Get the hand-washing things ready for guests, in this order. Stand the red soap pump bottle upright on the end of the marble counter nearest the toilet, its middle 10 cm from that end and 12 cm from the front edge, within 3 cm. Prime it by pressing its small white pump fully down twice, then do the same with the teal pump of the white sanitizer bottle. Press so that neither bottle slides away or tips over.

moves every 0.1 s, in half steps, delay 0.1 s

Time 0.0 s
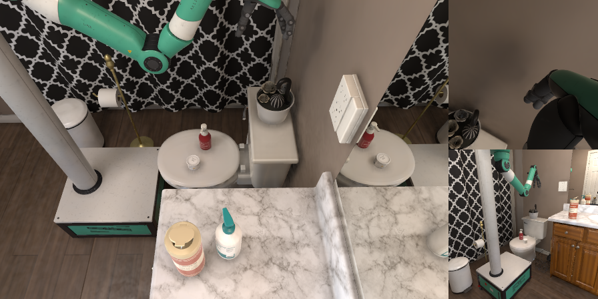C555 R526646462500600500600500501119t521486652i530630654m506630655

hold
R493504504t500506501i500494501m500494500
R484512510t500511501i500489501m500488500
R469526519t500511501i500488500m500488500
R455536529t500512500i500489500m500488500
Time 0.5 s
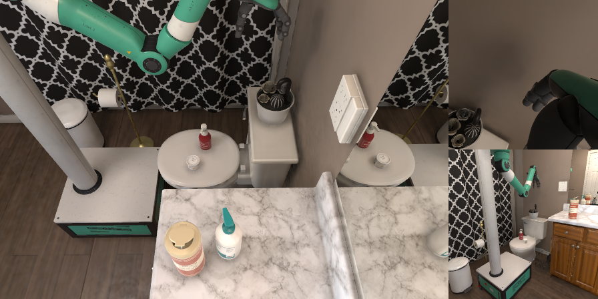C555 R523648463500600500600500501105t521495653i530620655m506621654

R441546538t500512500i500489500m500488500
R434554542t500512500i500488500m500488500
R432558542t500511500i500489500m500488500
R432560542t500510500i500495500m500497500
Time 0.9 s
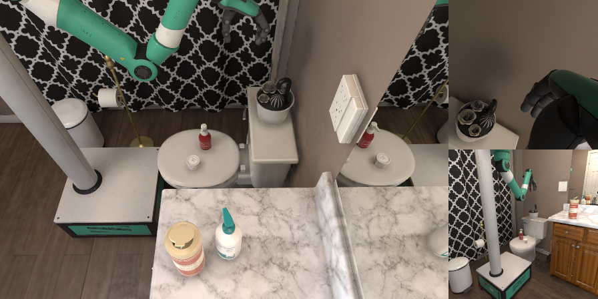C555 R510659472501600500600499501075t521510653i530605655m506606655

R434564542t500499500m500499500
R436568541t500501500i500499500m500498500
R440570536t500511499i500491499m500494499
R444574535t500502500i500499500m500498500
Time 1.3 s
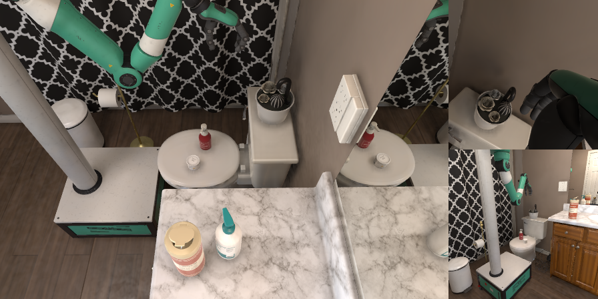C555 R495673481501600500600499501066t521514653i530601655m506602655

R448580532t500508500i500495500m500497500
R449584530t500495500i500504500m500501500
R455586527m500501500
R461588525500502500500
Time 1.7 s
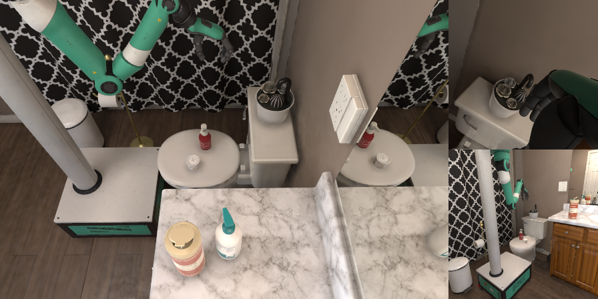C555 R483691488500600500600500501059t521519653i530598654m506599654

R466590522
R469594519
R473596516
R478598513
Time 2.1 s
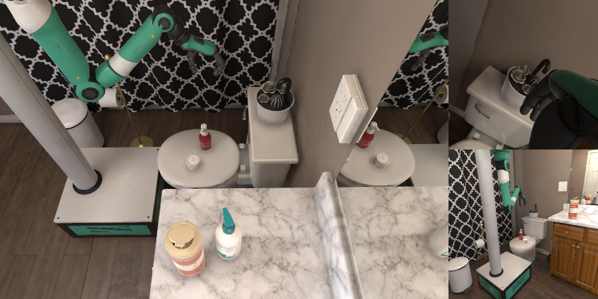C555 R476712493500600499600500500064t521516653i530600654m506600654

R484598510
R485598507502500500500
R489600505
R493600504
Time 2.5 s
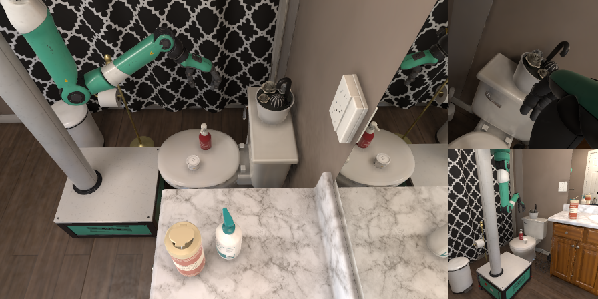C555 R472734495500600500600500500064t521516653i530600654m506600654

R495600505
R495600503
R495600503
R495598505
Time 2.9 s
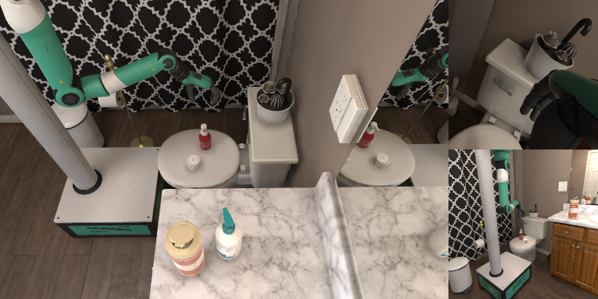C555 R471757496499600500600501500064t521516653i530600654m506600654

R495600505
R495600503
R495592503
R497582503
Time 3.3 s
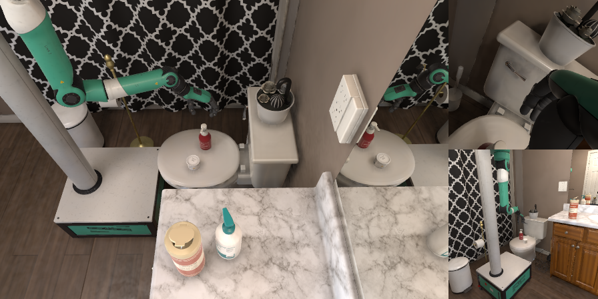C555 R469779497499600500600501500064t521516653i530600654m506600654

R498564502
R498546502
R500526502
hold
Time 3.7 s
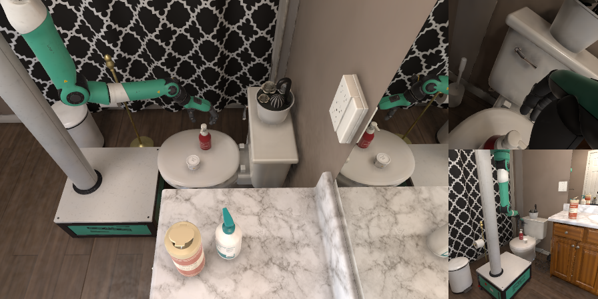C555 R468793497500600500600500500064t521516653i530600654m506600654

R502500500500502500500
hold
Rt500501500i500499500
R500508500t500502500
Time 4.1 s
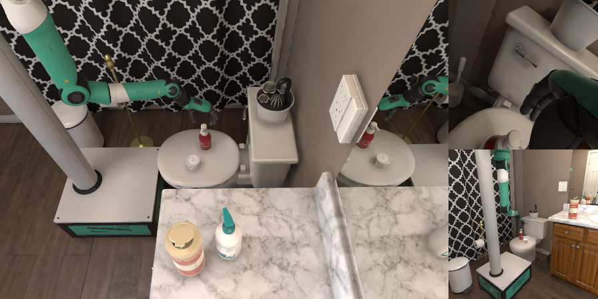C555 R468793497500600500600500499064t521516653i530600654m506600654

R500520500t500509500i500495500m500497500
R502538500t500502500i500497500
R502554502t500507500i500496500
R500560502t501515498i500490499m500494499
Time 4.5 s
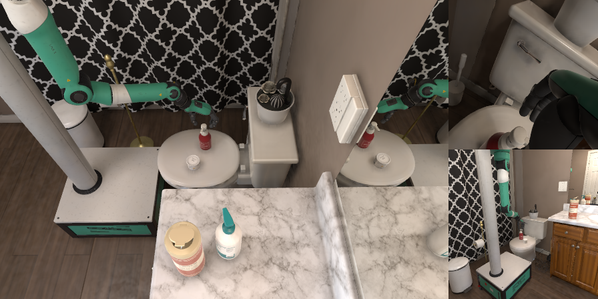C555 R469800497500600500600500499056t521521653i530597654m506598654

R500560500t500501500i500499500m500499500
R500550500t500508499i500493500m500495500
R500536500t499495501i500500501m500498501
R500520500t500503500i500497500m500499500
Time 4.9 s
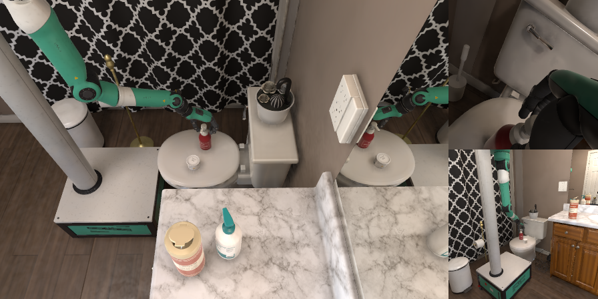C555 R469812497500600500600500499042t522529652i530590654m506593654

Rt500495501i500502500m500499500
hold
Rt500499500i500500501m500500501
Rt500507500i500493500m500495500
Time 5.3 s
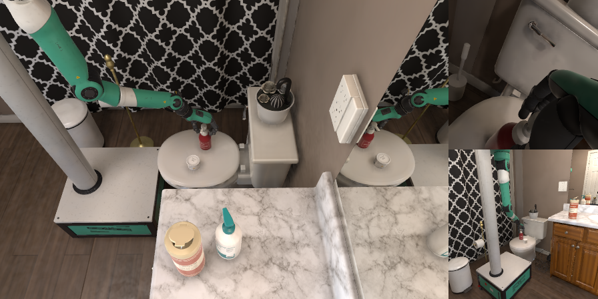C555 R469813497500600500600500499045t521526653i530591654m506592654

Rt500511500i500488500m500489500
Rt500504500i500493500m500488500
Rt500499500i500498500m500495500
Rt500508498i500494498m500498499
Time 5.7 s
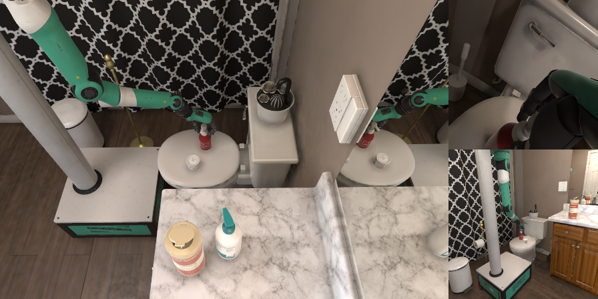C555 R469813497500600500600500499031t521531654i530583655m506583655

Rt502523494i500486496m500495497
Rt503529492i500482495m500493497
Rt503527492m500492497
R500492500t503528491i499481494m500491497
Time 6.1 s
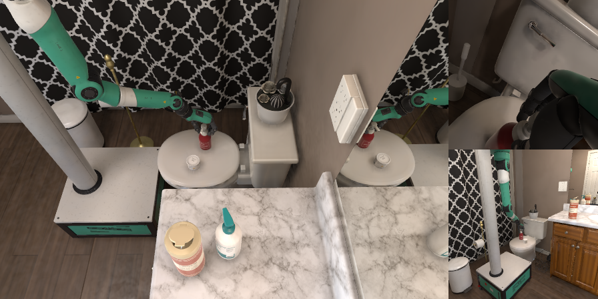C555 R469813497500600500600500499028t522534653i530581655m506583654

R500482500t503529491i499480494
R502466500t503531490i499479493m501490496
R500450500t503533488i499477492m501489496
R500444500t504535487i499476491
